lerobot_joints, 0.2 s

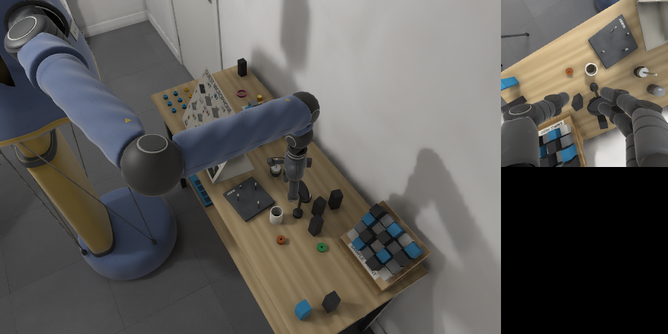R joints 107 75 -120 98 -75 3 47, 650 -664 264, 0 1 -100, 43 90 1, 52, tips 0 -38 177, 15 36 178, -15 36 178. Torso joints 890. Base. Camera 246 -1257 1296, 24 56 -79, 92 -40 0
{"j1.pos": 107.2, "j2.pos": 75.0, "j3.pos": -120.3, "j4.pos": 97.6, "j5.pos": -75.4, "j6.pos": 2.6, "j7.pos": 47.0, "grip.pos": 34, "thumb_x.pos": 0.0, "thumb_y.pos": -38.0, "thumb_z.pos": 176.7, "index_x.pos": 15.2, "index_y.pos": 36.3, "index_z.pos": 178.1, "middle_x.pos": -15.2, "middle_y.pos": 36.1, "middle_z.pos": 178.4, "t1.pos": 890.1, "forward.pos": 0.0, "left.pos": 0.0, "turn_left.pos": 0.0}

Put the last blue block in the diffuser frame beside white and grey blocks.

{"j1.pos": 106.5, "j2.pos": 77.4, "j3.pos": -120.3, "j4.pos": 93.9, "j5.pos": -75.6, "j6.pos": 2.4, "j7.pos": 36.0, "grip.pos": 34, "thumb_x.pos": 0.0, "thumb_y.pos": -38.1, "thumb_z.pos": 176.6, "index_x.pos": 15.2, "index_y.pos": 36.7, "index_z.pos": 178.1, "middle_x.pos": -15.2, "middle_y.pos": 36.2, "middle_z.pos": 178.3, "t1.pos": 889.8, "forward.pos": 0.0, "left.pos": 0.0, "turn_left.pos": 0.0}
